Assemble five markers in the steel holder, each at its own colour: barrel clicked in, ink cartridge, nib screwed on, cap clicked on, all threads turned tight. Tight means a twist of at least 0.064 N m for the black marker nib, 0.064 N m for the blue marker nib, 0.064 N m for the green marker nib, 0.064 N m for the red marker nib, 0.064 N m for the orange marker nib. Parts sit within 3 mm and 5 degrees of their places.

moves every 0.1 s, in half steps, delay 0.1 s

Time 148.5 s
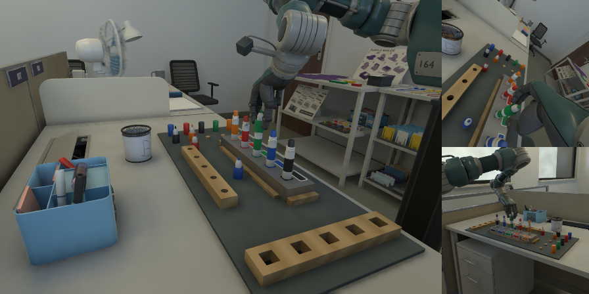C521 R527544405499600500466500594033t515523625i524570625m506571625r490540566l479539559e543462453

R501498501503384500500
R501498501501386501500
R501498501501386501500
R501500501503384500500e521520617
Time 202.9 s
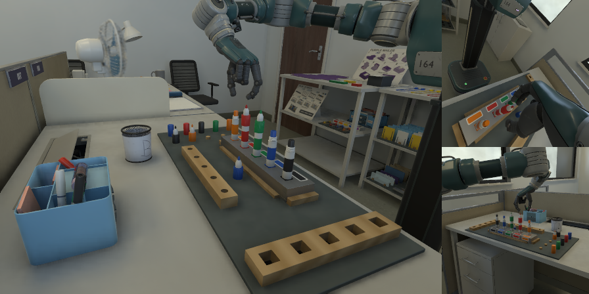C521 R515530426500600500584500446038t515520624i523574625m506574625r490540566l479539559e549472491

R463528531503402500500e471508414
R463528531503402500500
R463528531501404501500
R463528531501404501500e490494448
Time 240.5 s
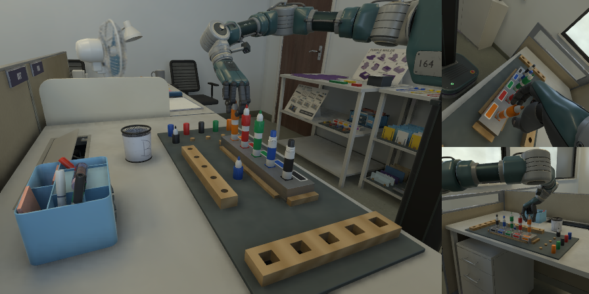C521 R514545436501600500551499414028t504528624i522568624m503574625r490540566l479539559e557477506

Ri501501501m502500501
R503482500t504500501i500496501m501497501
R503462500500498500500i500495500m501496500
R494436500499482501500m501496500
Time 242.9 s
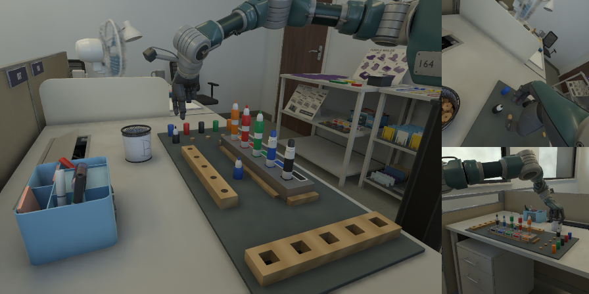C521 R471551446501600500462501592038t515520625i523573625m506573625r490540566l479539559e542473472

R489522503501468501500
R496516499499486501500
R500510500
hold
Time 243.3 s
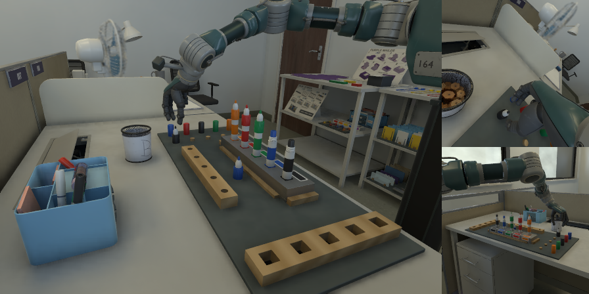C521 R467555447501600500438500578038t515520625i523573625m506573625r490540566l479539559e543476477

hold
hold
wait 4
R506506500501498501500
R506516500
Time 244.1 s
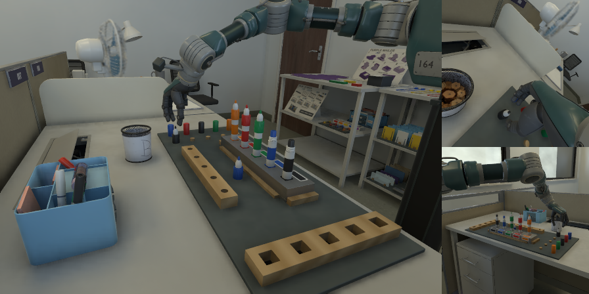C521 R467556447500600499438501578038t515520625i523573625m506573625r490540566l479539559e543476477

R503528500
R501534499
R504538499
R503536500
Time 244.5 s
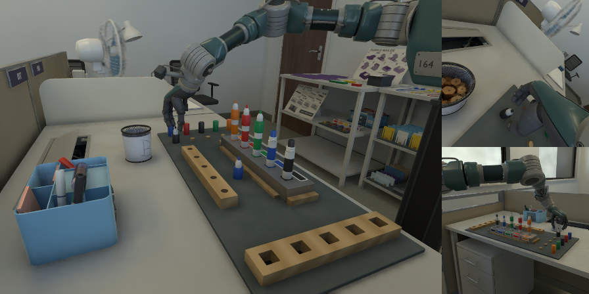C521 R468561447500600500437500578038t515520625i523573625m506573625r490540566l479539559e542479476

R503530500
R501522499
R503510500
R504502499
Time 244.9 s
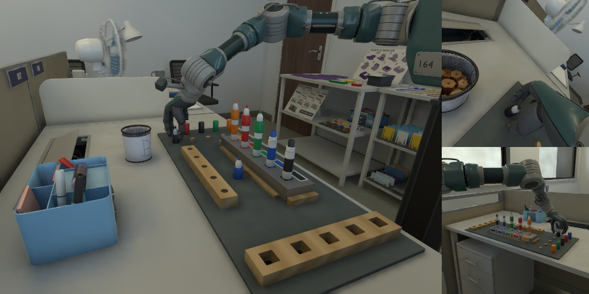C521 R468568448500600500437500578038t515520625i523573625m506573625r490540566l479539559e542482475

hold
hold
Rt502510499i498497500m498495500
Rt501511500i499496501
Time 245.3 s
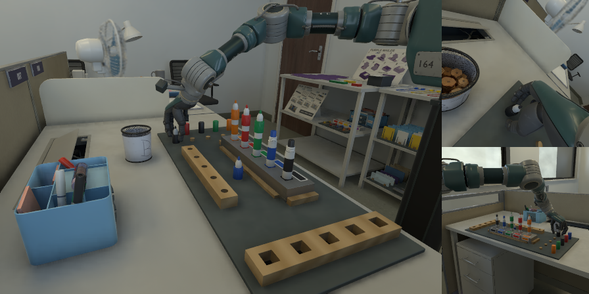C521 R468569448500600500437500578038t515520625i523573625m506573625r490540566l479539559e542483475

Rt501511500i499493499m498492498
Rt501510499i500492498m499492497
Rt501511499i500492498m500492497
Rt501512498i500493499m500493497
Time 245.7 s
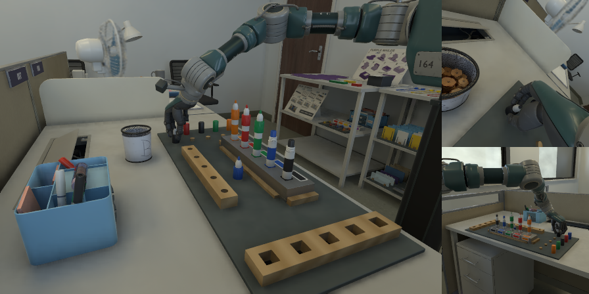C521 R468569448500600500437500578017t516532625i522566624m503564623r490540566l479539559e542483475

Rt501514497i500493499m501493497
Rt500515496i499492498m501493497
Rt499515496
Rt498516496
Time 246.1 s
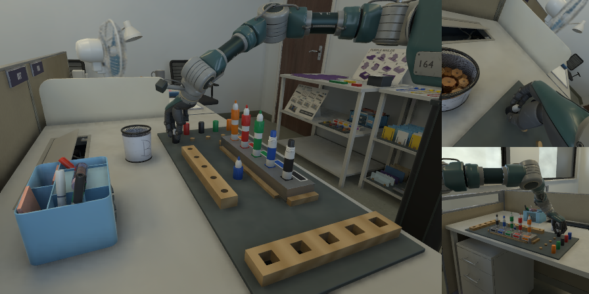C521 R468568447500600500437500578015t516533626i523565625m504563623r490540566l479539559e542483475

Rt497516496
hold
R503496500
R509482494500496500500
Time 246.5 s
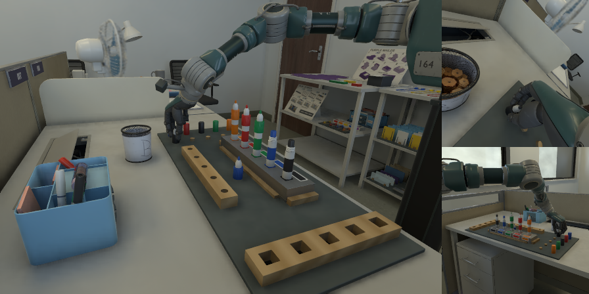C521 R468568447500600500437500578015t514533626i522564625m504563623r490540566l479539559e542483475

R518466485501490501500
R540460463501476501500
R560462444501464499500
R570466434501458499500
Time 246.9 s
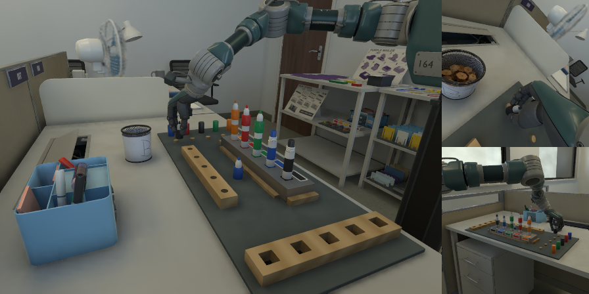C521 R473562442499600500428499570015t513533626i522564625m504564623r490540566l479539559e543478478

R571466433500456500500
R571468433500456500500
R571468433500456500500
R571468430501456499500e506474506
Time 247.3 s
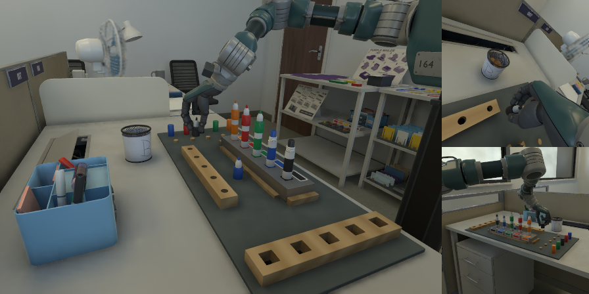C521 R487555428499600501410499544015t513533626i522564625m504564623r490540566l479539559e545473483

R571466430501456499500e504474501
R571466430501456499500e504476501
R571468433499456499500e504480499
R571468433499456499500
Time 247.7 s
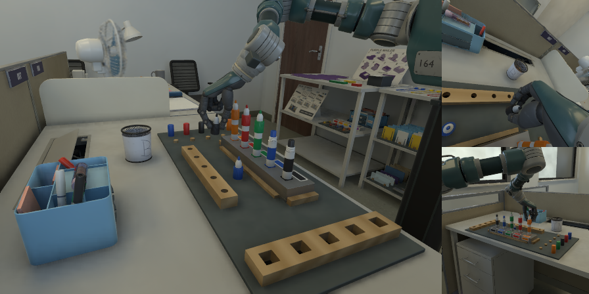C521 R502549414500600501401499513015t513533626i522564625m504564623r490540566l479539559e546467484

R571466433500456500500
R571466430500456500500
R571468430501456499500
R573468431501456499500
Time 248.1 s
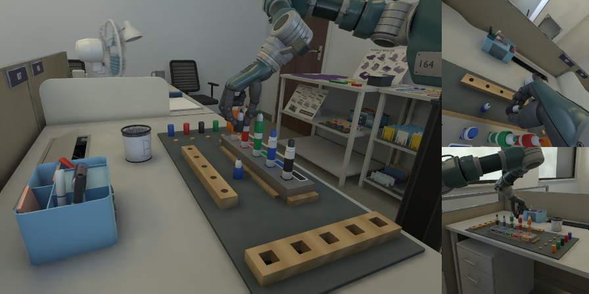C521 R516542400499600501402499481015t513533626i522564625m504564623r490540566l479539559e546463481

R573466431499456499500
R573466431499456499500e499478473
R570470434500456500500e499474467
R563480438500460500500
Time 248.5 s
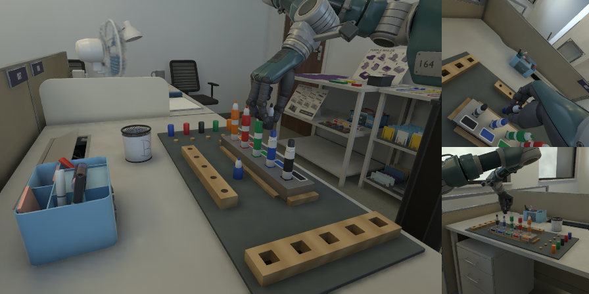C521 R531535385500600501413500451015t513533626i522564625m504564623r490540566l479539559e546459476

R551494449499468499500
R533508470499480499500
R516518487
R506516497500498500500
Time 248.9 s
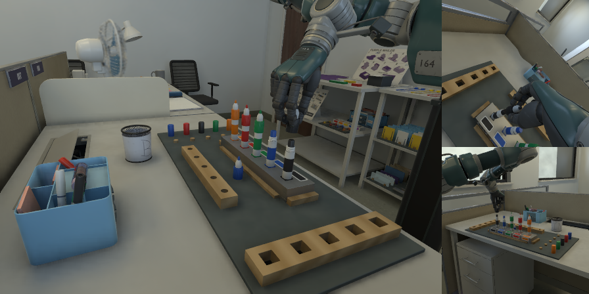C521 R539534377500600500424500435015t513533626i522564625m504564623r490540566l479539559e545457470

R503508497
R503502500
hold
R503500500
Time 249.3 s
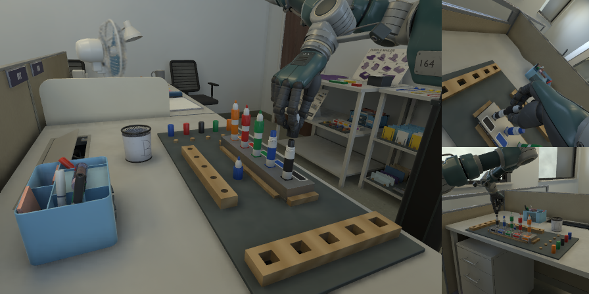C521 R540536376500600500424500435015t513533626i522564625m504564623r490540566l479539559e545458469

hold
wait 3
R500502497501500496500
R500504494503500492500
R499506493503500492500
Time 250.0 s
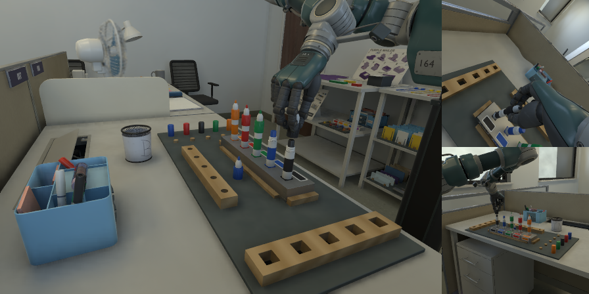C521 R540536376501600501424501435015t513533626i522564625m504564623r490540566l479539559e544458469

R500508494503500494500
R501510499503500497500
R501512499
R501516499
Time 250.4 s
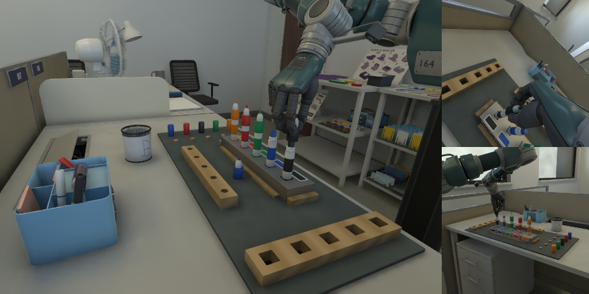C521 R539538376506600503424506435015t513533626i522564625m504564623r490540566l479539559e544459467

R503518500
R503518500
R503516500500504500500
R501510499500528500500
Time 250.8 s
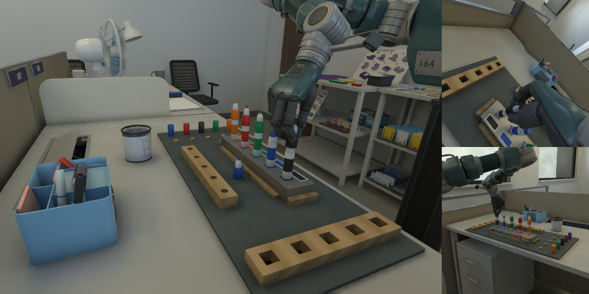C521 R539542376506600503424506435015t513533626i522564625m504564623r490540566l479539559e543461466

R503506497500558500500e496500456
R503506497500586500500
R503504497500606500500
R501504499500618500500
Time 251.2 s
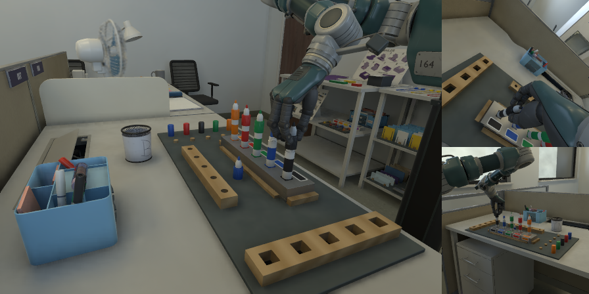C521 R539543375507600500406507466015t512533626i522563624m504564623r490540566l479539559e543461459

R503504500500620500500e505514402
R503504500500618500500
R503504500501618501500
R503504500500620500500
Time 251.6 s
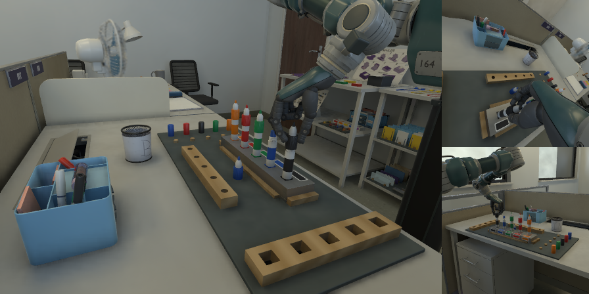C521 R538543375505600495412507547015t512533626i522563624m504564623r490540566l479539559e543464441

R504504501501620499500e509528446
R504504501501618499500e512510455
R503504500500618500500
R503504500500618500500
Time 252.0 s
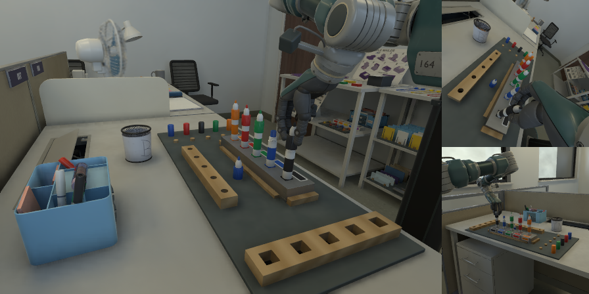C521 R538543375500600493477506597015t512533626i522563624m504564623r490540566l479539559e545468430

R504504501499620499500
R504504501499620499500
R504504501500618500500e489520531
R504504501500618500500
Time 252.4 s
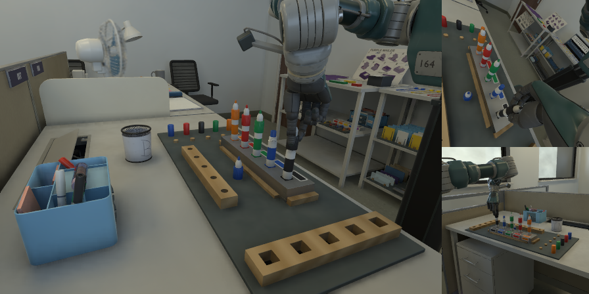C521 R538543376494600496558507581015t512533626i522563624m504564623r490540566l479539559e544474430

R503504500499620499500
R503504500499620499500
R503504500499618499500
R504504501499620499500
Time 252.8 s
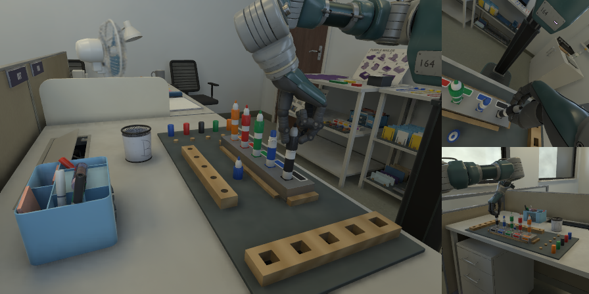C521 R538543376493600502599507511015t512533626i522563624m504564623r490540566l479539559e541476442

R504504501499620499500
R503504500500620500500
R503504500500616500500
R503504500497600500500
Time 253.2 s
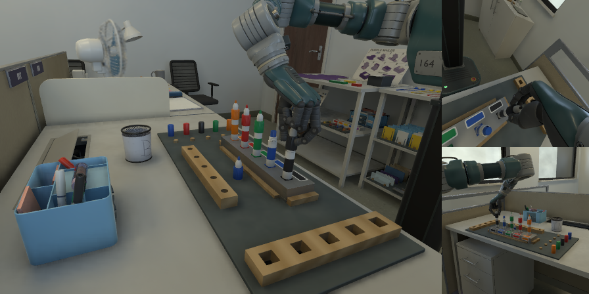C521 R538543377496600507574507433015t512533626i522563624m504564623r490540566l479539559e541473461

R503504500497578500500
R503504500497546500500
hold
hold
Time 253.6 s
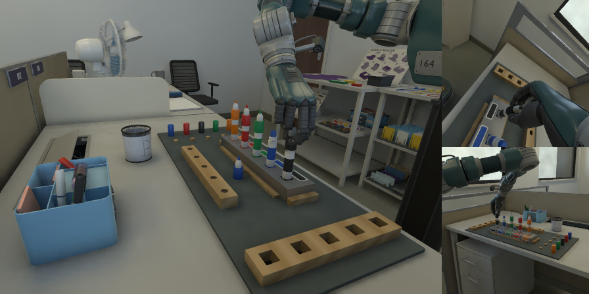C521 R539543377500600507527506404015t512533626i522563624m504564623r490540566l479539559e543464470

hold
Rt501508498i500497499m500496499
Rt499500500i500499500m500499500
Rt500499500i500501500m500501500
Rt500499500i500502500m500502500
R503502500t500499500i500503500m500503500
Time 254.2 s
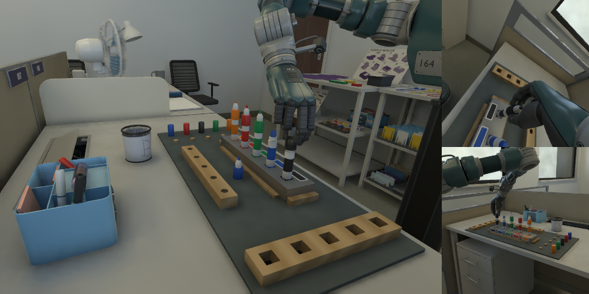C521 R539544377500600506526506404018t511531626i523564624m504565623r490540566l479539559e543464470

Rt500498499i500503500m500503500
Rt502490499i500510501m501510501
Rt502490499
Rt502493499i501505500m502506501
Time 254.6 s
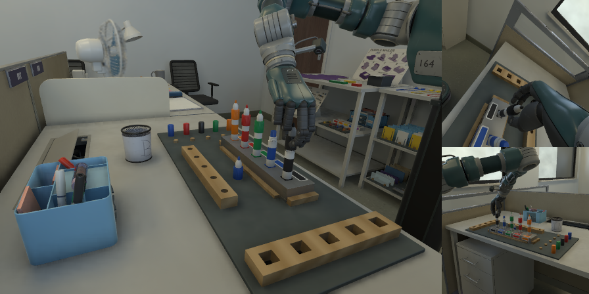C521 R539544377500600506526506404031t513526625i523572625m504572624r490540566l479539559e543464470

Rt502498499i501500500m501500501
R503498497500486500500i501497500m501498501
R503498497500458500500t501501500i500497501m501496501
R501500499500428500500i500497500m501496500
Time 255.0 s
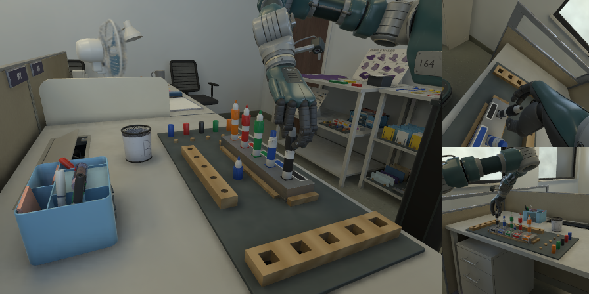C521 R539544377500600506533506406036t515522624i524573625m506574625r490540566l479539559e543465470

R501500499500402500500
R501500499500388500500m500499500
R503500497500382500500
R503498497501382499500
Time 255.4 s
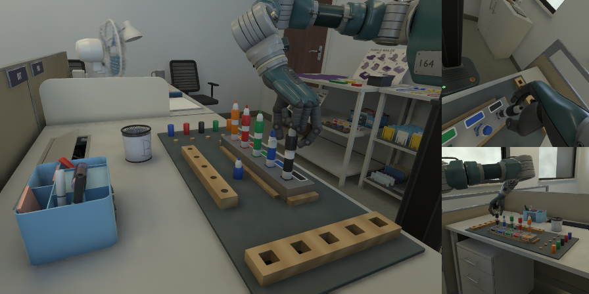C521 R538544377496600504586506450033t515523625i524570625m507571625r490540566l479539559e540475460

R503498497501382499500
R503500497501382499500
R503500497500382500500e516496411
R503498497501382501500
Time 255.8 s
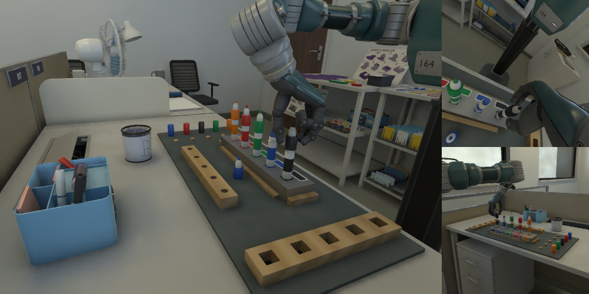C521 R538544376496600499595504531033t515523625i524570625m507571625r490540566l479539559e541478441

R501498499503382503500
R503498497504382501500e520466446
R503500497504382501500e519456462
R503498497501382501500
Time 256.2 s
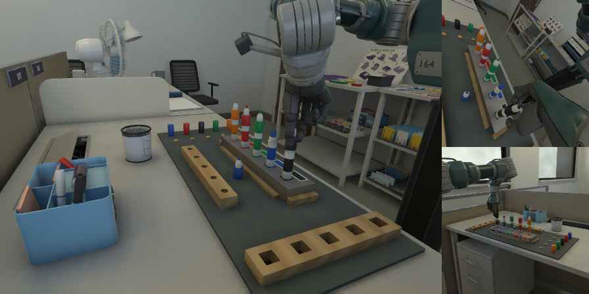C521 R538544375498600497539503592033t515523625i524570625m507571625r490540566l479539559e545474428

R503500497503384500500e509462497
R501498499503384500500
R504498499504384501500
R503500500501384501500
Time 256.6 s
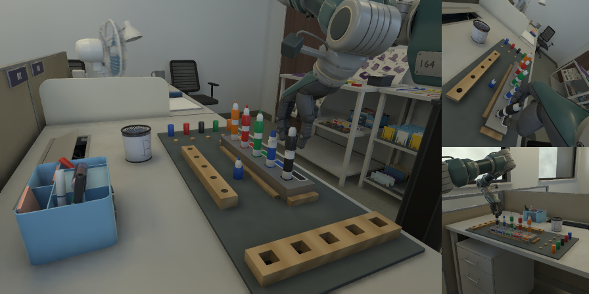C521 R538543375501600498457502590033t515523625i524570625m507571625r490540566l479539559e546466427

R503500500501384501500e488482557
R503498500501384501500
R504500501501382501500
R504498501503382503500
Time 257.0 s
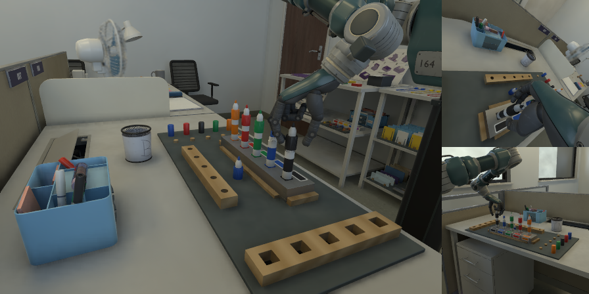C521 R539543375501600499404502528033t515523625i524570625m507571625r490540566l479539559e545460438

R503498503501384501500e498486598
R501498501501394501500
R501500501499412501500
R500500500499440501500
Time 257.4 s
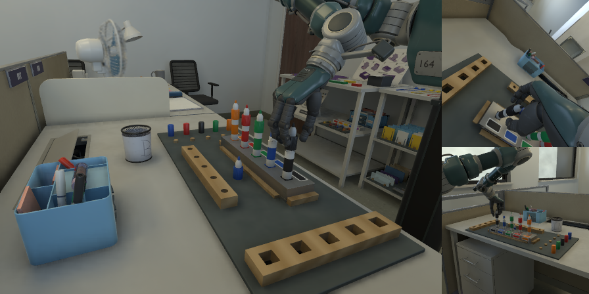C521 R539543376500600501413500451033t515523625i524570625m507571625r490540566l479539559e544457457

R499498499500472500500
hold
hold
R503500500
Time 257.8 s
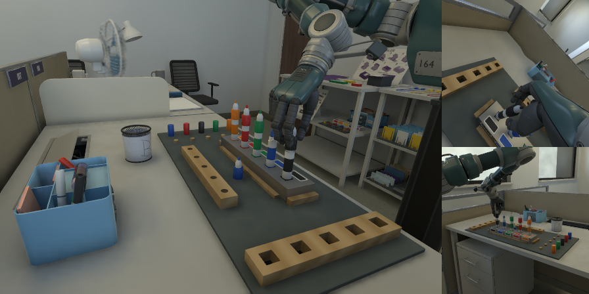C521 R539543375500600501424500435033t515523625i524570625m507571625r490540566l479539559e544457464

Rt500508501i498497501m498496501
Rt501510500i498493498m498492497
Rt501511499i499492498m498492497
Rt502513498i500492498m499492497
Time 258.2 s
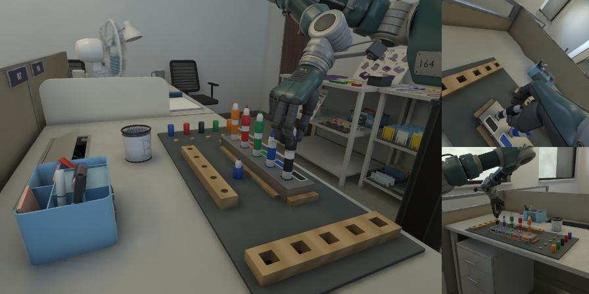C521 R539543376500600500424500435020t515530625i522566625m505566624r490540566l479539559e544458464

Rt501513498i500494499m499493497
Rt501515496i499493498m499493496
Rt500515496i499493498m500493497
Rt499515496
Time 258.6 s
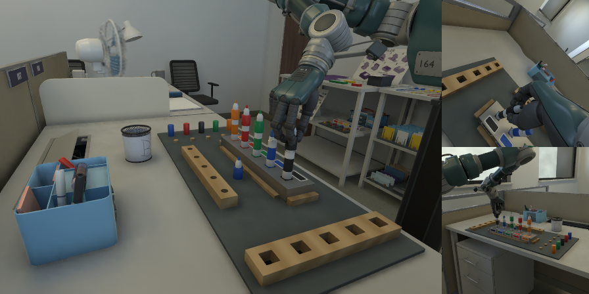C521 R539543376500600500424500435015t516533625i522563624m503564623r490540566l479539559e544458464

Rt498516496
Rt498516496
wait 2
R501500499499528501500
R501500496499560501500e496500448
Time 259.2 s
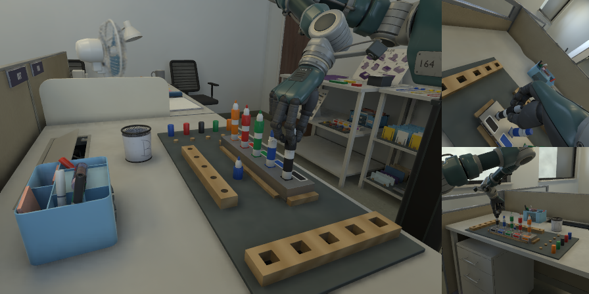C521 R539543376500600500424500435015t515534626i522563624m503565624r490540566l479539559e544458464

R503502494500588500500
R503500494500606500500
R501500496500614500500
R501500499501616501500e508520402
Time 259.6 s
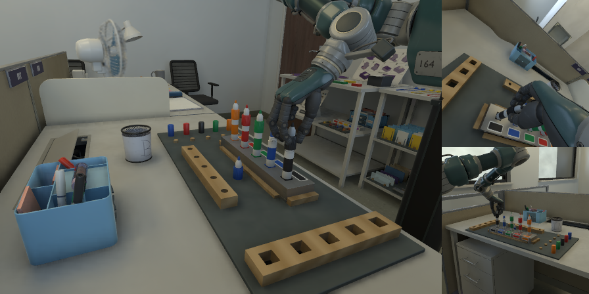C521 R539543375501600500401501487015t513534626i522562624m503565624r490540566l479539559e544458450

R501500499501618501500
R501500499500618500500
R500502500500618500500
R501500501500616500500e509530452
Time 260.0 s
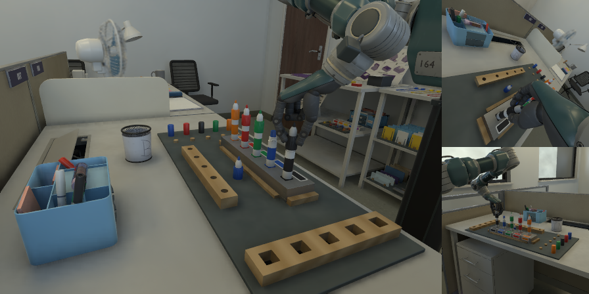C521 R538543375500600500425500566015t513534626i522562624m503565624r490540566l479539559e545464432

R501500501500616500500e512514458
R501500501499616501500
R501500501500616500500
R503500503500616500500
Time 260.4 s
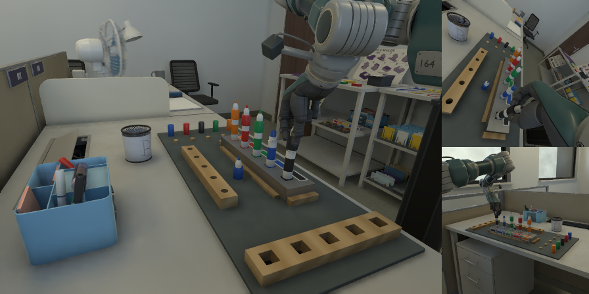C521 R538543375500600500499500600015t513534626i522562624m503565624r490540566l479539559e547468424

R503500503500616500500e489528523
R503500503500616500500
R503500503499618499500
R504500504497618500500e478508578
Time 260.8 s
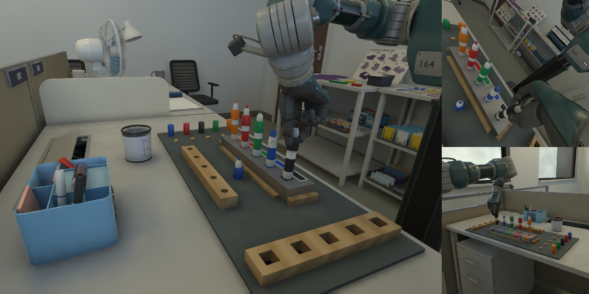C521 R537544376500600501574500568015t513534626i522562624m503565624r490540566l479539559e544474429

R504500504499616501500
R504500501500616500500
R506502500500618500500
R504502501500618500500
